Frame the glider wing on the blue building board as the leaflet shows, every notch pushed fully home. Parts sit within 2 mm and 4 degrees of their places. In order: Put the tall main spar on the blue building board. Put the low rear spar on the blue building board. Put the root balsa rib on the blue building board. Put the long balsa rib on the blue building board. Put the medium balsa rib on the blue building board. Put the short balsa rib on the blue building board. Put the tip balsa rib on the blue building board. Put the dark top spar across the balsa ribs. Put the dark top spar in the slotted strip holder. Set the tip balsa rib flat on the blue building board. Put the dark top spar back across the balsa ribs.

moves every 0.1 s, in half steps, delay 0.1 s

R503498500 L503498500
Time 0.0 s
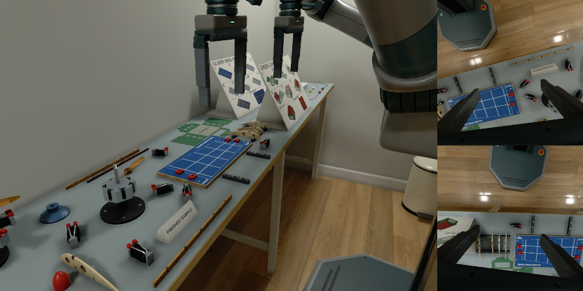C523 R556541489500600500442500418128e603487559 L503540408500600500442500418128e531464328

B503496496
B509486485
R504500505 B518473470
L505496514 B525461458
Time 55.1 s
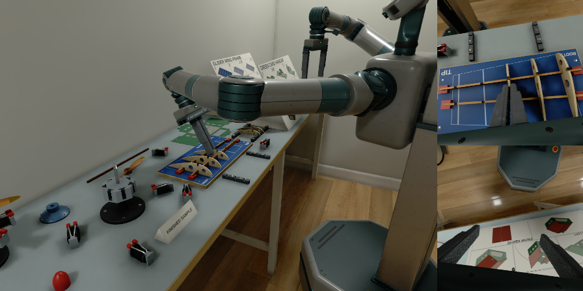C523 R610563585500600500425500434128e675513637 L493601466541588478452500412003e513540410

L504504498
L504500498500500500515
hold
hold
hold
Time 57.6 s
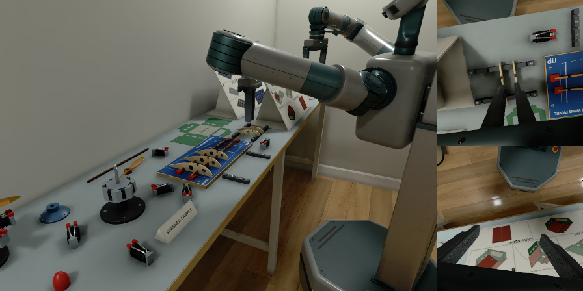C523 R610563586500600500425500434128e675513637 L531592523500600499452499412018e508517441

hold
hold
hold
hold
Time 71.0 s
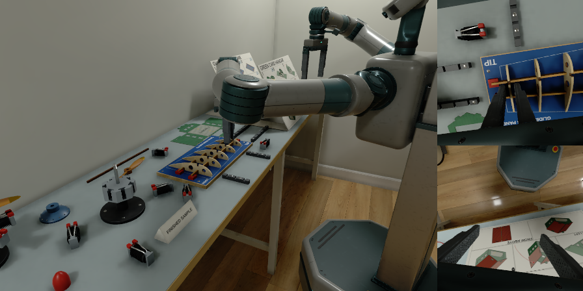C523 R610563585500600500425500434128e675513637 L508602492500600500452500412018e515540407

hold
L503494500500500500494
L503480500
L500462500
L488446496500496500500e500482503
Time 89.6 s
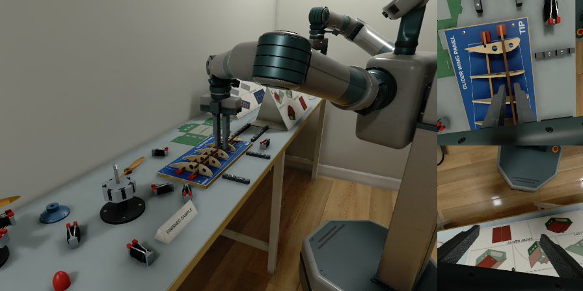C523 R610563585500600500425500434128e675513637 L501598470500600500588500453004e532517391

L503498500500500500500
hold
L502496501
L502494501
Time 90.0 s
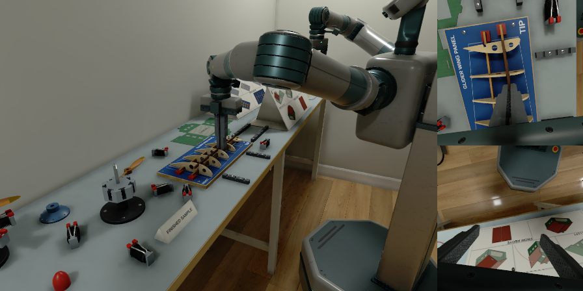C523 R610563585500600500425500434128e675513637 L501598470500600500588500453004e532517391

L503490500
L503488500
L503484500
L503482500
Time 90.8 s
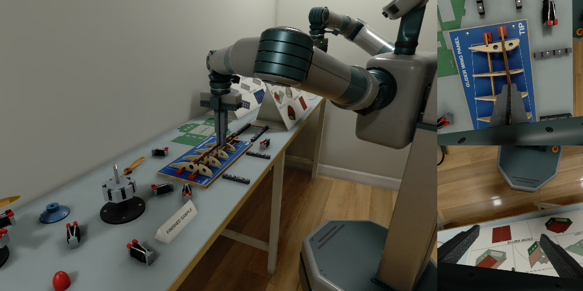C523 R610563585500600500425500434128e675513637 L501594470500600500588500453004e533515391

hold
hold
L515494494
L531492486
L555490473
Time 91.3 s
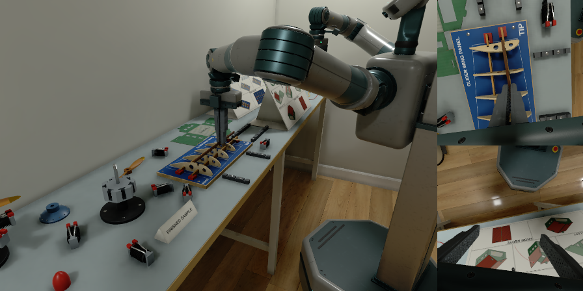C523 R610563585500600500425500434128e675513637 L502593470500600500588500453004e533515391

L575496463
L583508459
L580522463
L560536473
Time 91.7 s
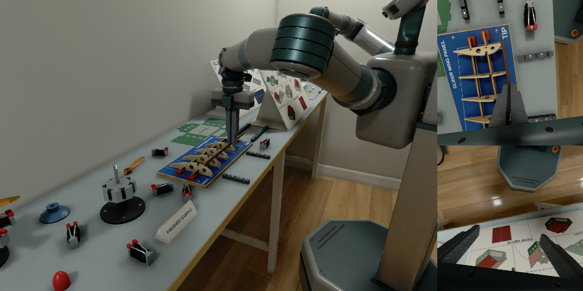C523 R610563585500600500425500434128e675513637 L514593464499600500588501453004e544508384

L539546481
L519544492
L508534496
L504518498
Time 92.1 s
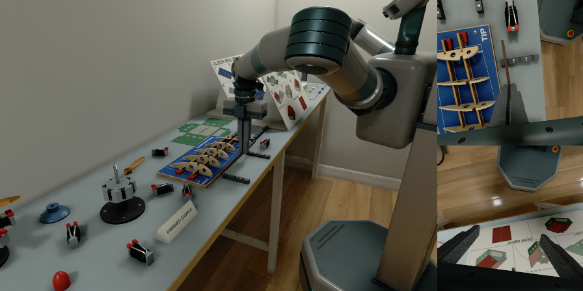C523 R610563585500600500425500434128e675513637 L520600461500600500588500453004e546508383

hold
hold
hold
L502498501
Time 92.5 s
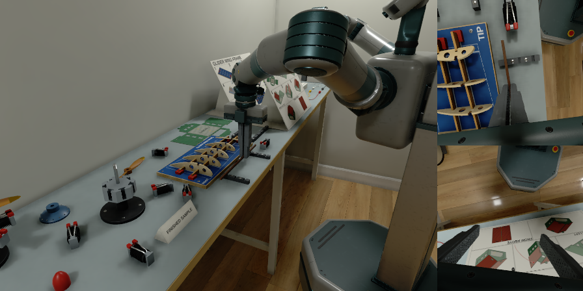C523 R610563585500600500425500434128e675513637 L520603460500600500588500453004e545509383

hold
L502502501
L501504498
L501506498500502500500
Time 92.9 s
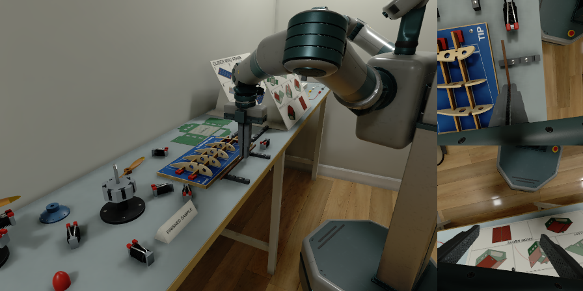C523 R610563585500600500425500434128e675513637 L520603461500600500588500453004e545509383

L503506500
L502506501
L503506500
L503504500
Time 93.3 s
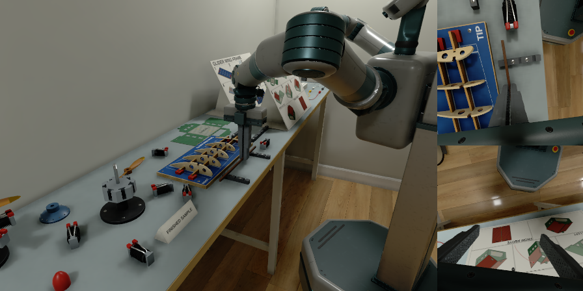C523 R610563585500600500425500434128e675513637 L520604461500600500588500452004e544510383

L503504500500498500514
hold
L501498498500500500500
hold
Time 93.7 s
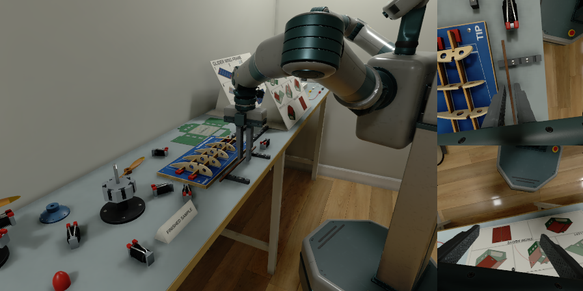C523 R610563585500600500425500434128e675513637 L520605461500600500588500452018e544510384

L503492500
hold
hold
hold
L503478500
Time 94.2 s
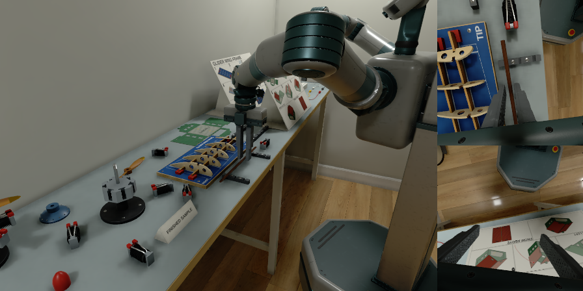C523 R610563585500600500425500434128e675513637 L520605461500600500588500452018e544510383

L502458501502502501500
L495436504504516508500
L488428509511534516500
L479432514517552520500
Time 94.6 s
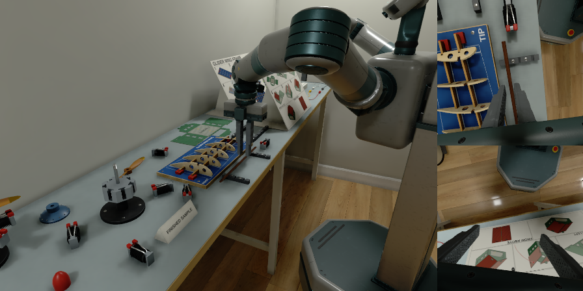C523 R610563585500600500425500434128e675513637 L520599461499600501587502450018e547508383

L473446522525562524500
L466462529529568524500
L461474536533572522500
L459482539534572518500
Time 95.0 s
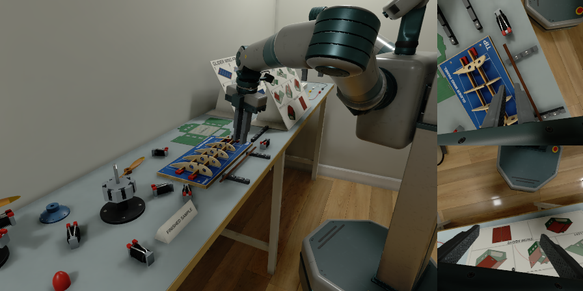C523 R610563585500600500425500434128e675513637 L514589465488597519559523423018e556512374

L460488540536572515500
L463494540537572510500
L467496540540572507500
L472500541539572504500
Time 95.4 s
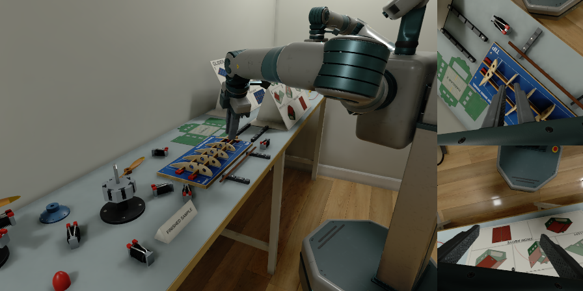C523 R610563585500600500425500434128e675513637 L508587471492591541526541413018e557520370

L476504542538572499500
L484508545538572496500
L494514545536570492500
L503520542529558492500
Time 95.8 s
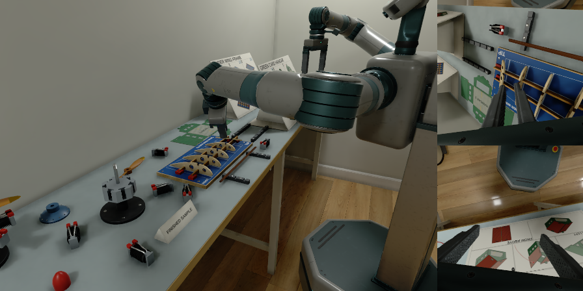C523 R610563585500600500425500434128e675513637 L503588478515579560489561422018e548534372

L510522537520542493500
L511516526511522496500
hold
hold
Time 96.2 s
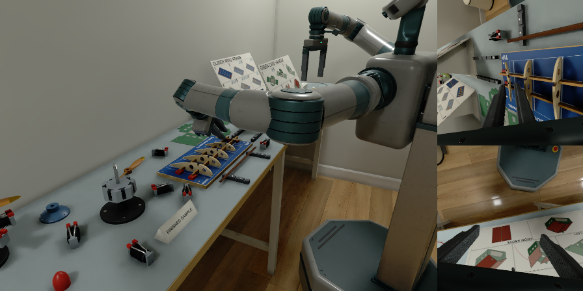C523 R610563585500600500425500434128e675513637 L504592485537568563472573438018e537542380

hold
hold
L503498500
L505500504
L508504506
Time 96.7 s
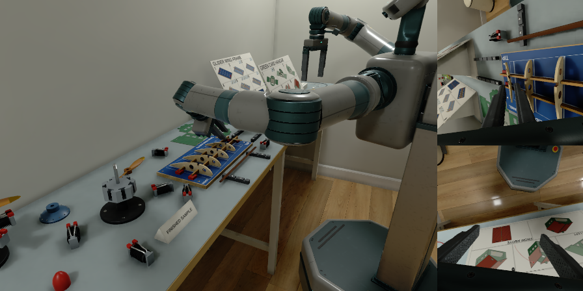C523 R610563585500600500425500434128e675513637 L504592485537568563472573438018e537542380

L508506509
L508506509
L508506509
L508506509499500502500
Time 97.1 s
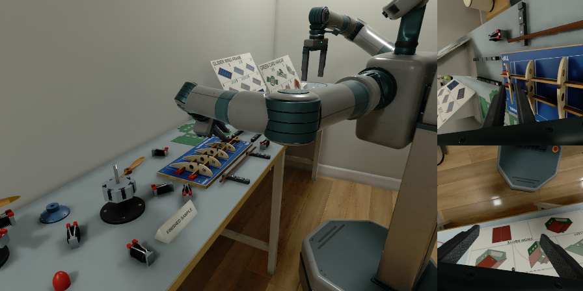C523 R610563585500600500425500434128e675513637 L505594487537568563472573438018e536542380

L508508509
L508508509
L508508509
L507508508
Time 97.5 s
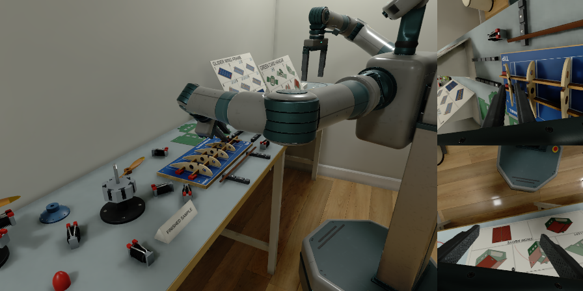C523 R610563585500600500425500434128e675513637 L506595488536569563472572437018e536542380

L507508508
L506508509497500500500
L507508510
L507506510
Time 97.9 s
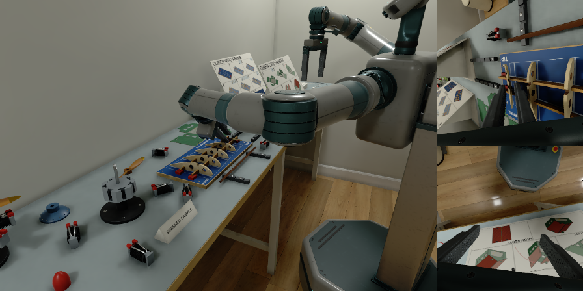C523 R610563585500600500425500434128e675513637 L507597490536569562472572436018e535543381

L508506509
L508506509
hold
L505502504
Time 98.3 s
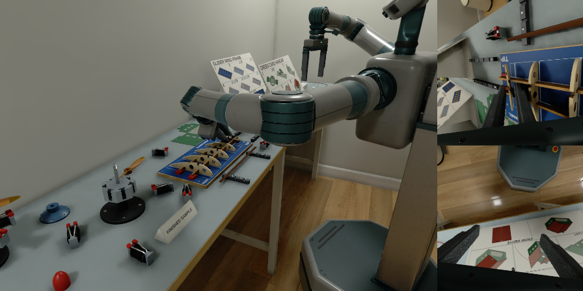C523 R610563585500600500425500434128e675513637 L508599491536569562472572436018e534543382

hold
hold
hold
L503498500500500500482
hold
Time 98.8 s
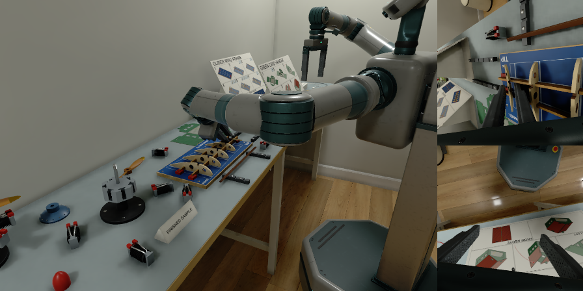C523 R610563585500600500425500434128e675513637 L508599492536569562472572436004e534543382

hold
hold
L503496500
L503494500
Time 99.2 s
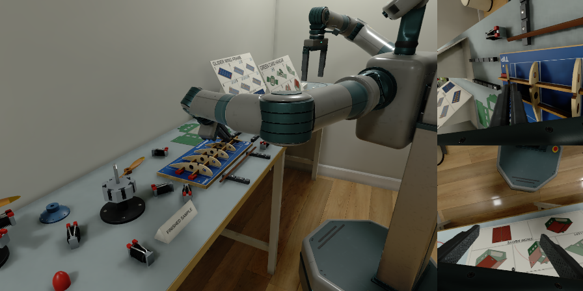C523 R610563585500600500425500434128e675513637 L508599492536569562472572436003e534543382

L503492500
L503488500
L503484500
L503480500
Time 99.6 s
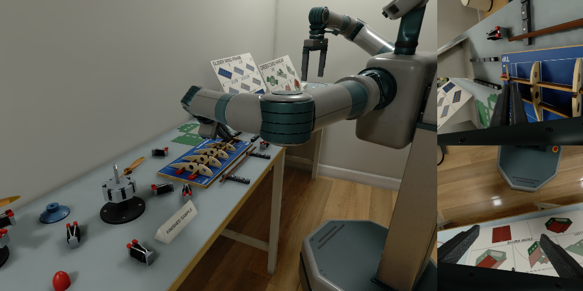C523 R610563585500600500425500434128e675513637 L508598491536570562472572436003e534543382

L503480500495500504500
L502484501486502509500
L502486501476502515500
L502490501468502519500
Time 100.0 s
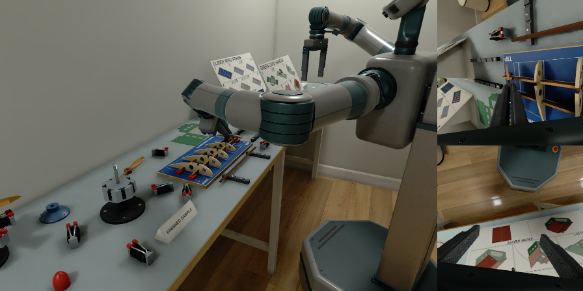C523 R610563585500600500425500434128e675513637 L508595491535573559470568433003e534543382

L503492500467502520500
L503492500467502520500
L503492500467502520500
L502492501467502520500
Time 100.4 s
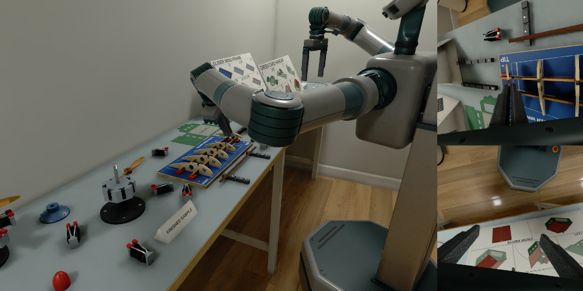C523 R610563585500600500425500434128e675513637 L508594492526587543462550422003e529545386

L502494501466502522500
L502494501466502522500
L503496500466502522500
L503498500467502520500
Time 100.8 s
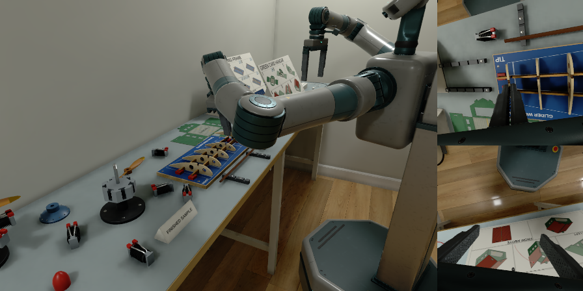C523 R610563585500600500425500434128e675513637 L508593492515596524456528415003e522549395

L503502500467502520500
L502504501467502520500e455518574
L502506501472502517500
hold
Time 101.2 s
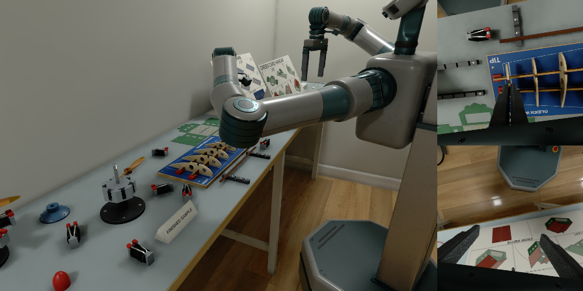C523 R610563585500600500425500434128e675513637 L508594492503600505453506412003e514553407

hold
hold
hold
hold
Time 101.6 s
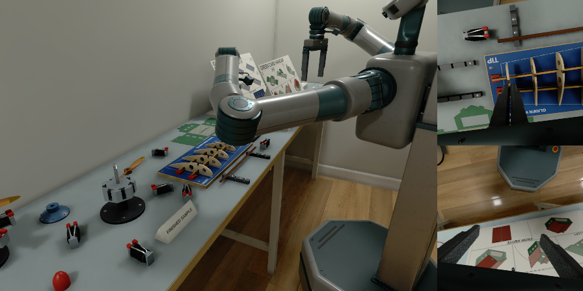C523 R610563585500600500425500434128e675513637 L508595492500600500453500412003e512554411

hold
L504502501498502499500
L504506501
L504508501
L503510500
L503508500
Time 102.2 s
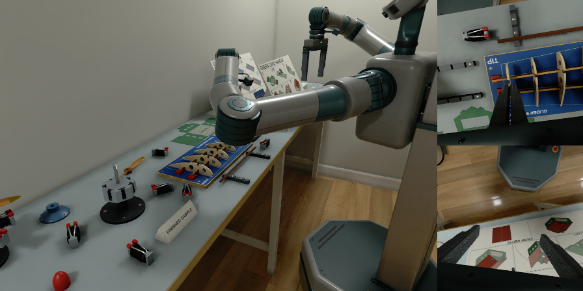C523 R610563585500600500425500434128e675513637 L508596492501600499452500412003e512554412

L503508500
L503508500
L503508500
L503506500
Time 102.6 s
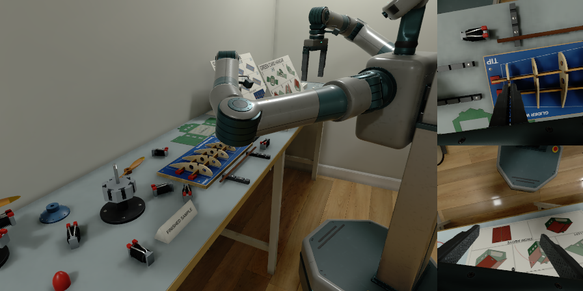C523 R610563585500600500425500434128e675513637 L508598492501600499452500412003e512555411

hold
L501500498
hold
L500500497
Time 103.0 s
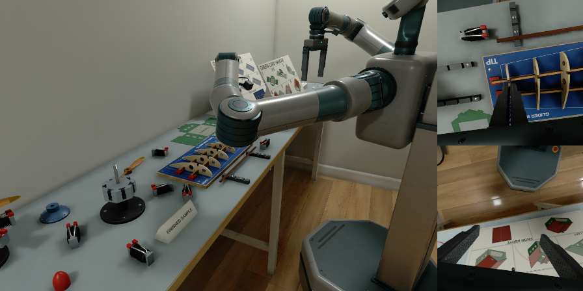C523 R610563585500600500425500434128e675513637 L508599492501600500452500412003e512555411

hold
hold
hold
L503500500
L503504500
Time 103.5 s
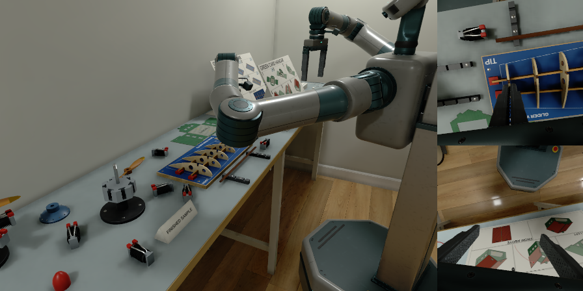C523 R610563585500600500425500434128e675513637 L508599491501600500452500412003e512555410

L503506500
L503506500
L503506500
L503508500
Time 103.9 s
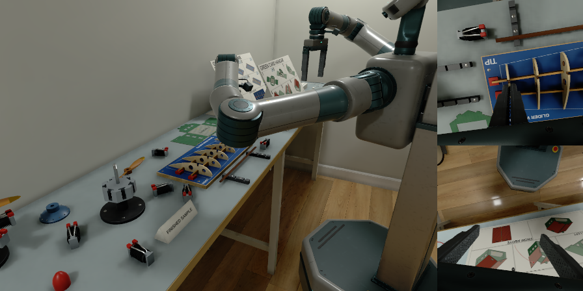C523 R610563585500600500425500434128e675513637 L508600492501600500452500412003e513555410

L503508500
L503506500
hold
hold
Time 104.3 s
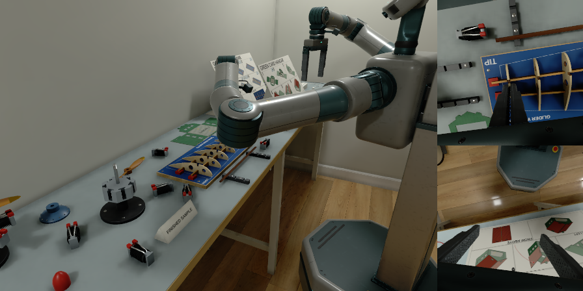C523 R610563585500600500425500434128e675513637 L508601492501600500452500412003e513555410

hold
L503500500
L503498500
hold
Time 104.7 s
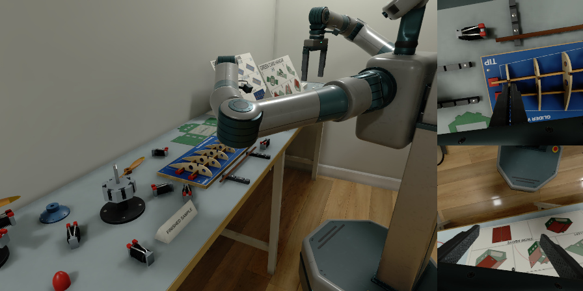C523 R610563585500600500425500434128e675513637 L508601492501600499452500412003e513555410

L503498500499500502515
hold
hold
hold
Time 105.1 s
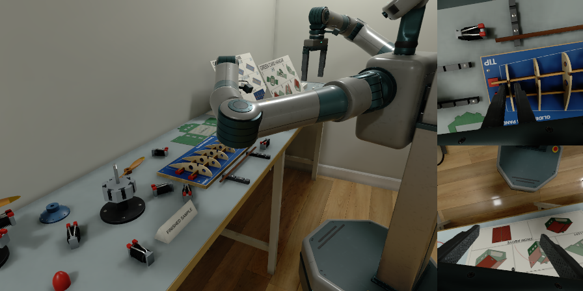C523 R610563585500600500425500434128e675513637 L508601492501600499452499412018e512555410

L503494500
L503480500
L501462498502498501500
L498444496502492501500
L494434491500484500500
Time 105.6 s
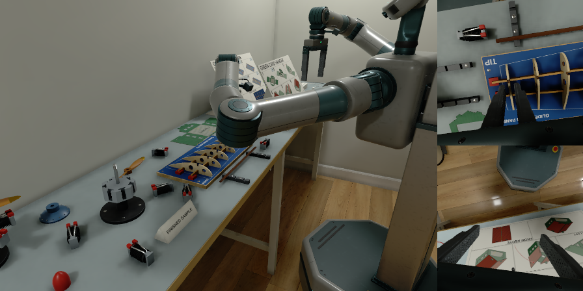C523 R610563585500600500425500434128e675513637 L508599491501600499452499412018e512555411

L489438482500472500500
L485450474500464500500
L480460467500458500500
L477468463500456500500
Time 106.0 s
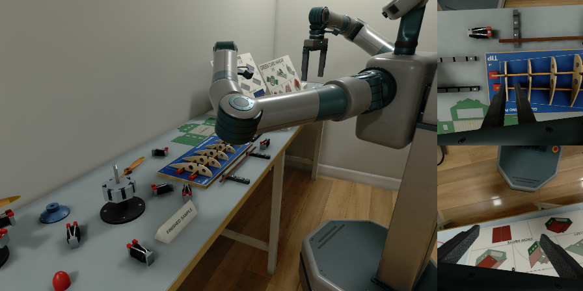C523 R610563586500600500425500434128e675513637 L506589489500600500465500406018e512553411

L476470462500454500500
L476474462499454502500
L476474462499456502500
L474476461499456502500
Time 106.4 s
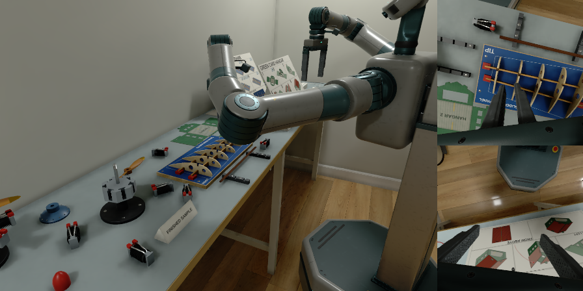C523 R610563585500600500425500434128e675513637 L501583482501600500494500400018e515550406

L473478460500456500500
L473480460500456500500
L474482461500466503500
L478484466500476503500e514490481
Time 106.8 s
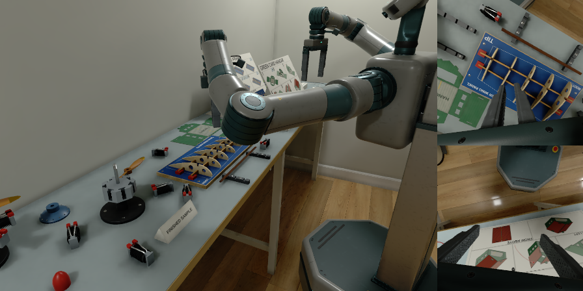C523 R610563585500600500425500434128e675513637 L497580476501600500517500402018e517549402

L488488476e511492488
L494492488500494500500e505494496
Le500498503
hold
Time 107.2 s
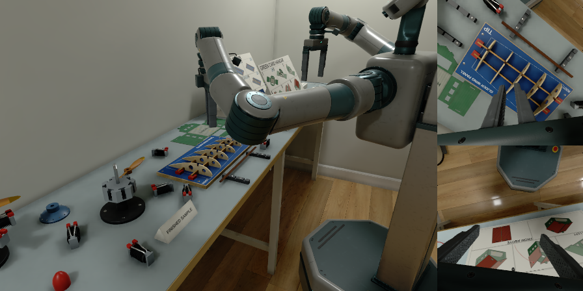C523 R610563585500600500425500434128e675513637 L493578471500600500528500404018e519548399

hold
hold
hold
B495494500
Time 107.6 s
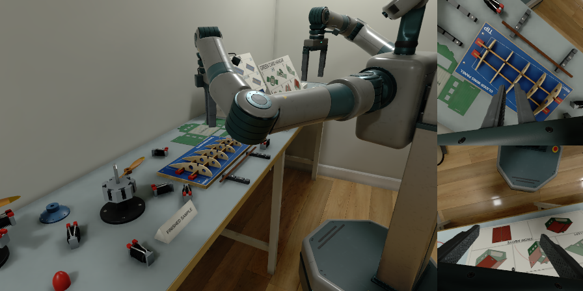C523 R610563585500600500425500434128e675513637 L493578471500600500528500404018e519548399

L503498500 B487485500
B477473500
B469464500
B462456500
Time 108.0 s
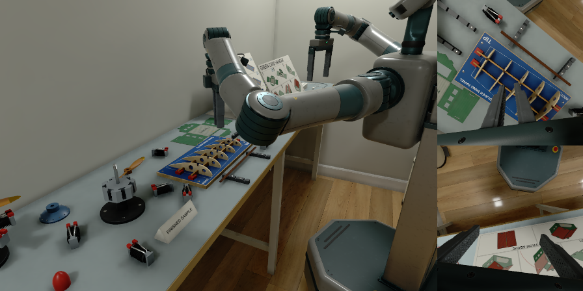C523 R619563586501600500425501434128e683513637 L503579471500600500528500404018e526548399

B459453500
B459452500
B461455500
B466460500
